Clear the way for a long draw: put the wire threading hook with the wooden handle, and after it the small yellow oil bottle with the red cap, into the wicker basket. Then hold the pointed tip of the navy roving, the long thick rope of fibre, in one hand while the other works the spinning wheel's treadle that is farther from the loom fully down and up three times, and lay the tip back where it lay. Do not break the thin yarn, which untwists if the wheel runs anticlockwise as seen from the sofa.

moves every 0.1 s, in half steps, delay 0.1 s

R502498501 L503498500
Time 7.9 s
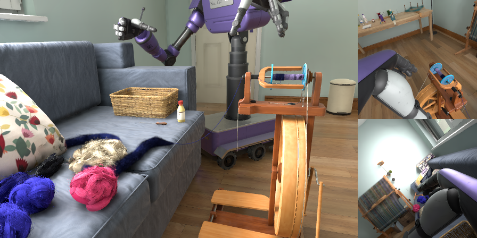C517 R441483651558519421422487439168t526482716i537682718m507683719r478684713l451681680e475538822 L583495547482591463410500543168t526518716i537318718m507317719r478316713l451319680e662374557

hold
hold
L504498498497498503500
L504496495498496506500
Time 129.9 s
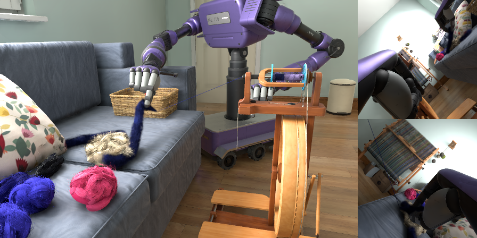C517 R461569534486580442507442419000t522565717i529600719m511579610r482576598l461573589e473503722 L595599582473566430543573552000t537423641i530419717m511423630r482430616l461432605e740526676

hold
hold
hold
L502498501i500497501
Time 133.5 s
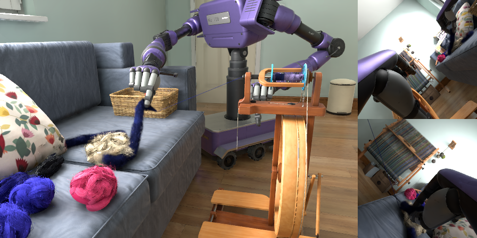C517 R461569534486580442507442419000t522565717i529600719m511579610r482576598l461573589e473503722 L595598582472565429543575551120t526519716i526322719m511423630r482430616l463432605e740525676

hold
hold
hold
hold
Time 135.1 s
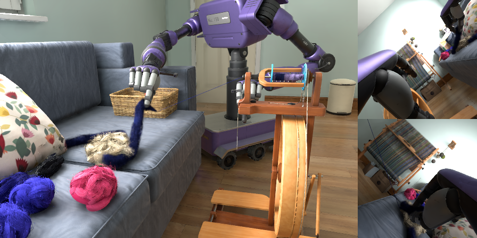C517 R461569534486580441507442419000t522565717i529600719m511579610r482576598l461573589e473504722 L576593578477568430531573561091t526499718i526340720m511423630r482430616l463432605e727546673

L421472487509488508500t500489500i500510500e396606467
L422470485511490509500t500490500i500510500e384598487
L428468488513490509500t500490500i500511500e386590470
L433466489513490509500t500490500i500511500e392580429
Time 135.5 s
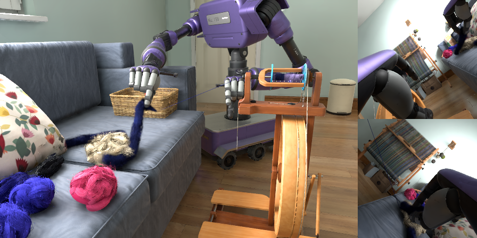C517 R461569534486580441507442419000t522565717i529600719m511579610r482576598l461573589e473504722 L559588574481572434520569570070t526485718i526354720m511423630r482430616l463432605e706568670

L440464490513492509500t500490500i500511500e393568407
L441466491515492508500t500490500i500512494e392560408
L444466491516494506500t500491500i501513486e383554427
L444464488516492506500t500490494i502512480e378548430
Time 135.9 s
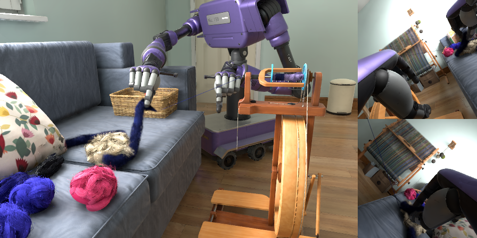C517 R461569534486580441507442419000t522565717i529600719m511579610r482576598l461573589e473504722 L547582573481577439511563577052t526474718i527369718m511424630r482430616l463432605e684582655

L448464489519494506500t500490488i502510486e376538435
L454462486520494507500t501492486i501503493e383528427
L458462487520496507500t499499495i500503499e390522444
L462462486518498507500t500497496e393518473
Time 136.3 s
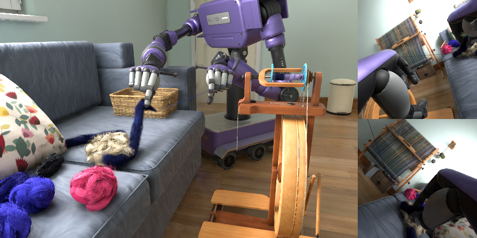C517 R461569534486580441507442419000t522565717i529600719m511579610r482576598l461573589e473504722 L534574570480584450503551586031t527459705i529383698m511424630r482430616l463432605e661590642

L464464487519498506500t501495491i500502500e390516492
L462464486520496507500t502494491e387512492
L462464480519498509500t501496495
L463466476516500509500t501498499
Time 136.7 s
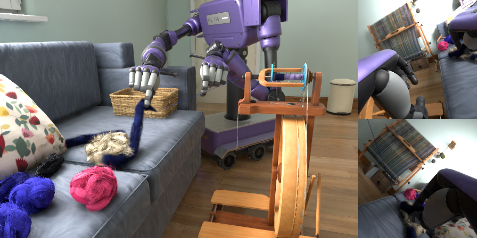C517 R461569534486580441507442419000t522565717i529600719m511579610r482576598l461573589e473504722 L526568568476590464499537593025t528454696i529384698m511424630r482430616l463432605e639593638

L463470470516500509500t501498500
L458472463519502509500t501498500
L456472459519504509500t500500501i501503499m500500499r500500499l501500499e410486466
L456472456518504510500t500501500i500501500m499500500r501500500e417482462
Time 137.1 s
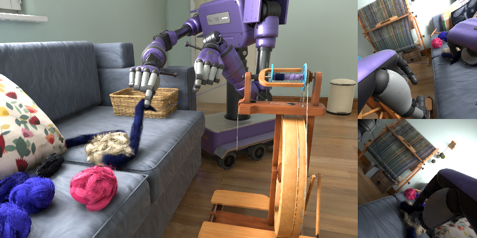C517 R461569534486580441507442419000t522565717i529600719m511579610r482576598l461573589e473504722 L516562562470593479500521598023t529452696i529384698m511424630r482430616l463432605e619592635

L456474453518504510500t500499500m500500501r500500501
L457476452515504510500m500500501r500500501
L452478445515506510500e446476455
L449482437515508510500e472470423
